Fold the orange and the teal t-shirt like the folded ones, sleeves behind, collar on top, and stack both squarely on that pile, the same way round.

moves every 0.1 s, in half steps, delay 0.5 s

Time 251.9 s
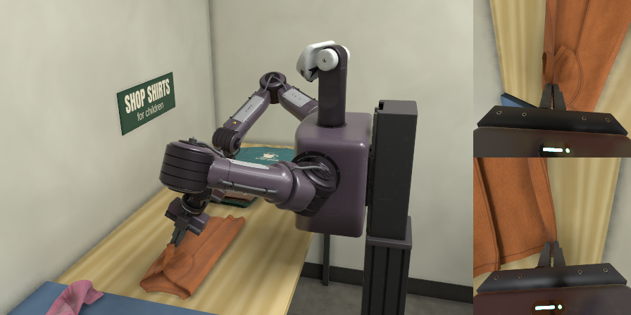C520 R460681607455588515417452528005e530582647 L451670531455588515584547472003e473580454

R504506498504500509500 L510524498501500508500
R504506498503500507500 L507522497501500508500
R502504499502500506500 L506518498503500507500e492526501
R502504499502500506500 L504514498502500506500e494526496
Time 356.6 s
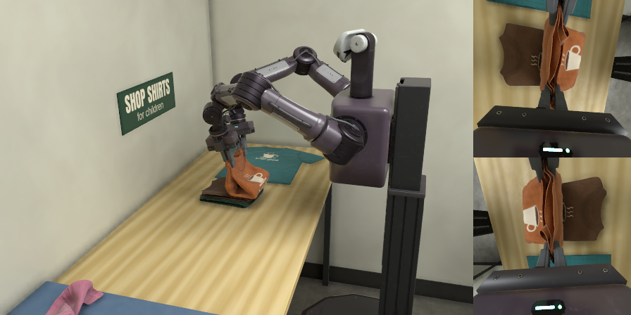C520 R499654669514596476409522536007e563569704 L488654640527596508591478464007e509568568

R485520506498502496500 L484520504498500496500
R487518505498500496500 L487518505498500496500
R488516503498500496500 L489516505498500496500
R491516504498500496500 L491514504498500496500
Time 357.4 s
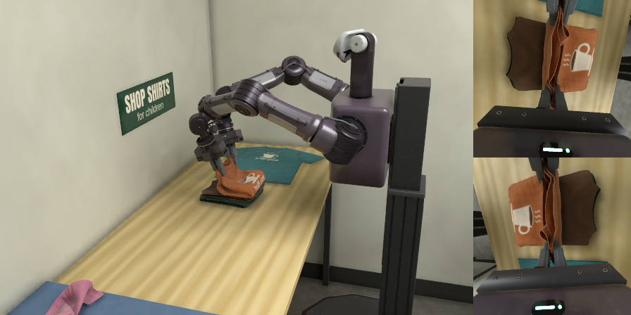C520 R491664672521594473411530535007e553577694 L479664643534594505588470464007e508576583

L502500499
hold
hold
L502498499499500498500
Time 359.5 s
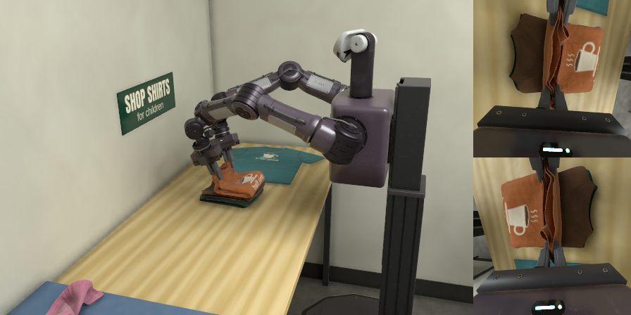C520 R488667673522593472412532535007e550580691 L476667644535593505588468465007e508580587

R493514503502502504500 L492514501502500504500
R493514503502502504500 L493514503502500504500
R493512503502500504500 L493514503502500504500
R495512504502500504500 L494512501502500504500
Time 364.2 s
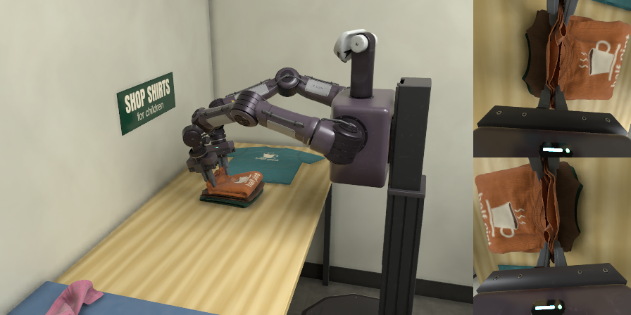C520 R482675675517595475410525536008e547586690 L470675646529595507590475464007e507585589

R500498500502500506500 L502496499502500504503
R502496499 L502494499502500504500
R500496500502500504505 L500496500502500506503
R498496501502500506500 L497498499501500506500
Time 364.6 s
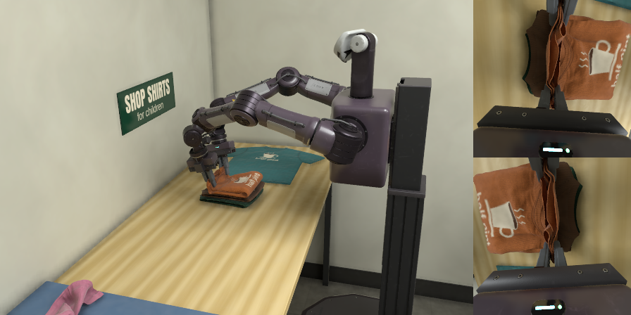C520 R482675676515596475410523536016e548585691 L470675646527596508590477464017e506585587

R498496501502500506504 L497498499502500506504
R496498502502500506500 L496496502502500506500
R496498500502500506505 L496496502502500506505
R494498502501500508500 L494498502502500506500
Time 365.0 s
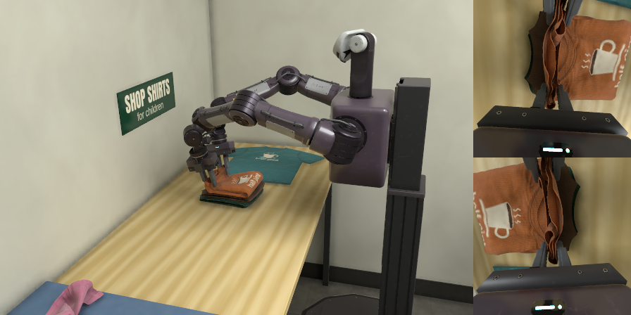C520 R481675676512597477409520536023e549584693 L469675647525596509591480464023e506584585

R493498503501500508500 L492498501502500506500
R493498503502500506500 L493498503502500506497
R491498504502500506500 L491498504502500506500
R487500505502500506500 L486500504502500506509
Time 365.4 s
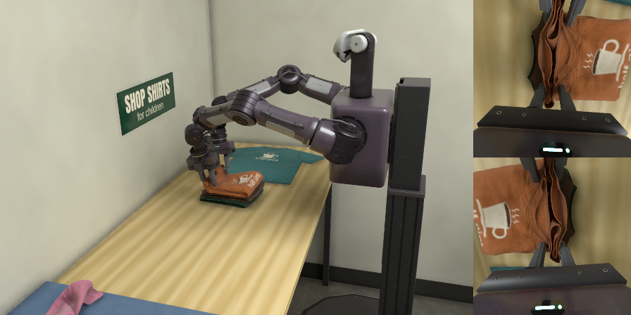C520 R480675676508597479408516536032e550584695 L468674647520597510592485464032e506583584

R483500507502500506500 L483500507502500506500e499518513
R481500506502500506500 L482500508502500506510e499524518
R480500509502500506500e486524487 L479502507501500506500e502522519
R480500509502500506500e485528485 L479502507501500508490e502520521
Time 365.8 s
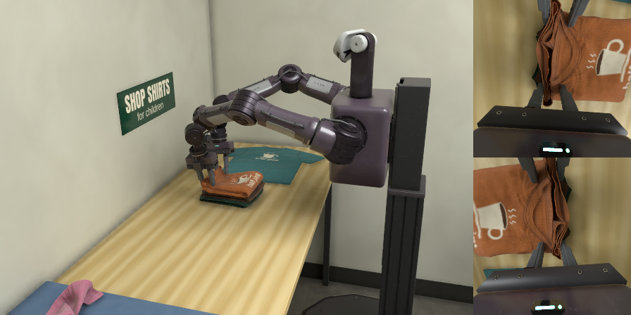C520 R477674677503598480407511536032e551584696 L466674648517598512593489464032e505583583

R480500509502500506500 L480500509502500506500e503520523
R480502509502500506500 L480500509502500506500e506514524
R480502509502500506500 L479500507502500506500e506516524
R482500508502500506500 L482500508502500506500
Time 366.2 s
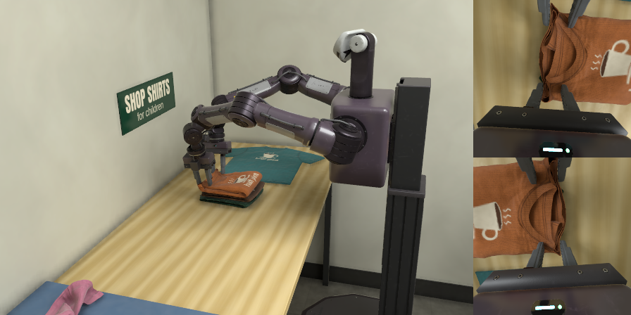C520 R473675679499598482407506536032e549586694 L461675649513598514593493464042e505586585

R483500507502500506500 L483502507502500506500
R486502508502500506500 L484502504502500506500
R487500505502500506500 L486500504502500506500
R493498503502500506500 L493498503502500506500
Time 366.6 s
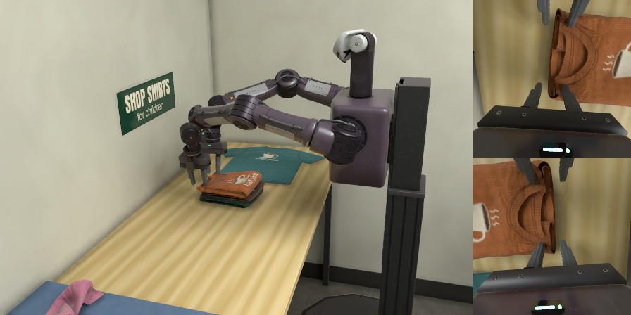C520 R467675681495598483407502537032e547589692 L456675652508599515593498463032e506588588

R496498502502500506500 L496498502502500506500e496514500
R500494500502502506500 L499494498502500506500
R504488498502502506503 L503490497502500504503
R506478499502500506500 L505478496502500504500
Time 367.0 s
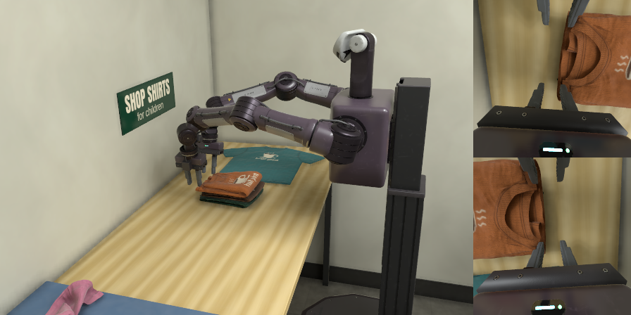C520 R463676683492598485407498536032e546590690 L451675653504599517593502463032e506590590

R504470500 L506470498502500504500
R504466500502500504500 L504466498502500504500
R504464498502500504504 L503464497502498504504
R506466498 L505464496502500504500
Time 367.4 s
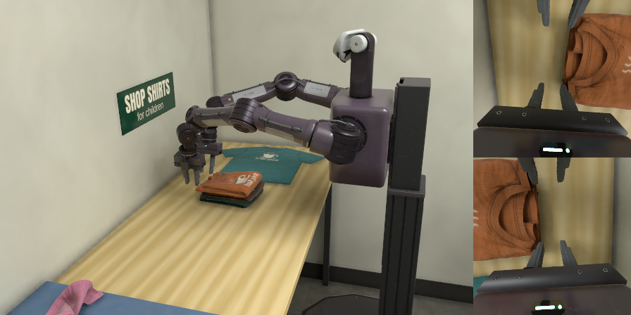C520 R462675683488598487407493537032e547589692 L450675654501598518593506463032e505590588

R507468497501500502500 L507468495
R513468499 L509468492
R520468500 L517470488
R527470497 L522470484
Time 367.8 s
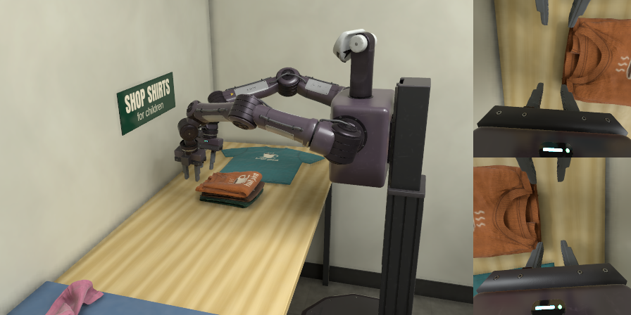C520 R462668683484598488407490537036e549584694 L450669654498598519593509463036e505585585

R532472497 L524472479
R533474497 L527472477
R536476498 L529476477
R538476497 L527478477
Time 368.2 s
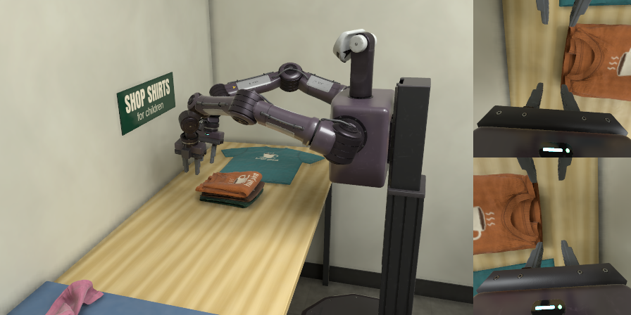C520 R463661683483598488408489537036e552580696 L451661653497598520592511463036e506581582

R536478498 L527478477
R533480497 L527480477
R533482497 L526482478
R530484498 L522484480
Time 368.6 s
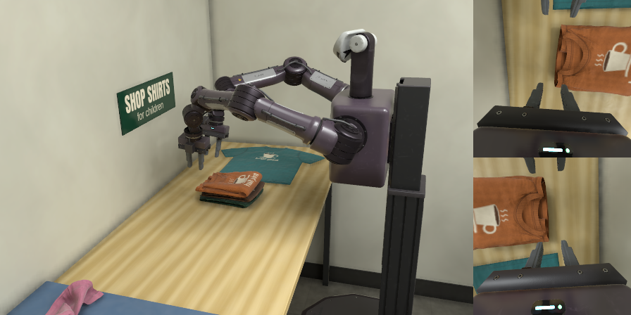C520 R470656683483598488408489537036e558575702 L456655649497598520592511463036e506576574

R527486497 L521484482
R523486497 L518486486
R519488498 L514490487
R513494499 L509494492
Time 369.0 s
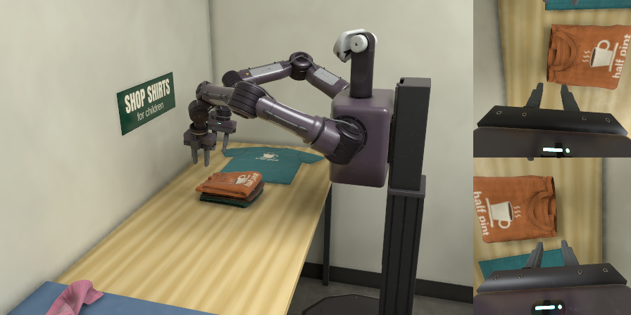C520 R477651682483598488408489537036e564572707 L462651644496598520592511463036e506573566

R506498499
hold
hold
R510500493 L513500499
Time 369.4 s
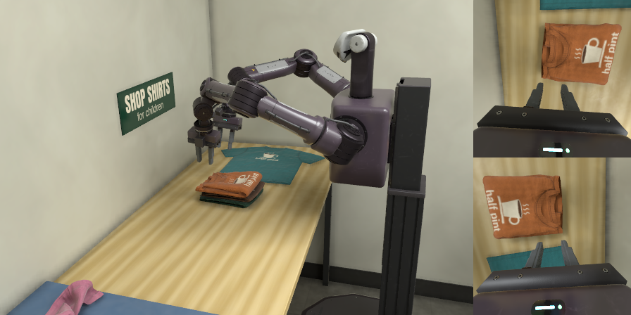C520 R482648682483598488408489537036e567570710 L466648641497598520592511463036e506571561

R519500488 L523502497
R524500481497500499500e505496502 L531502496501498497500e501498493
R529504477497500497500 L538504497
R533508475498500496500 L543506495498500496500
